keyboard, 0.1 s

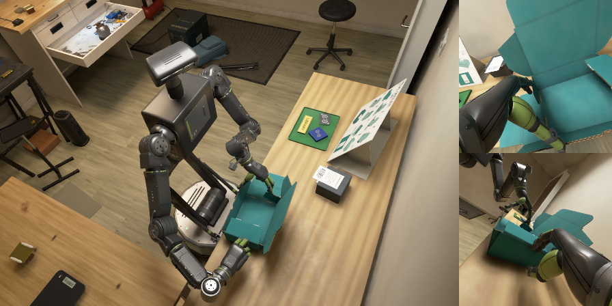R -81 1213 450, 33 80 50, 48 -60 64, 36, tips 15 21 124, 24 72 125, 6 73 125, -10 41 66, -21 39 59. L -4 1195 705, -8 95 -30, -96 0 28, 96, tips 35 33 112, 20 -109 122, 4 -93 125, -10 -38 58, -22 -38 54. Base. Camera 2138, -8 79 60, 99 11 0

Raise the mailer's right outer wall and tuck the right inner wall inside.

R> x1 L> x1 index 0 -2 0
